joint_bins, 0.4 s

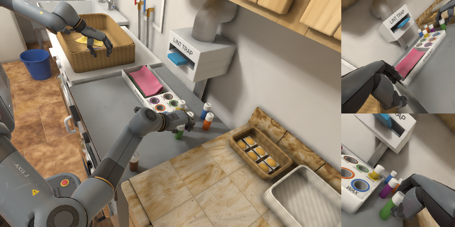R joints 26 68 -46 112 4 -45 76, 642 -252 68, 42 1 -91, 91 1 42, 30, tips 16 23 124, 26 70 125, 6 69 125, -14 68 121. L joints -16 102 7 139 60 -39 47, 498 265 148, 13 -4 -99, -94 31 -13, 45, tips 16 -16 124, 26 -77 125, 6 -77 124, -15 -77 121. Torso joints 632. Base. Camera 254 -660 668, 45 57 -69, 85 -52 13

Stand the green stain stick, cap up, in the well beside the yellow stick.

128 128 128 128 128 128 128 37 129 130 126 128 130 127 128 132 128 128 130 128 127 127 129 128 128 127 128 119 128 128 128 128 128 128 128 128 128 128 128 128 128 128 128 128
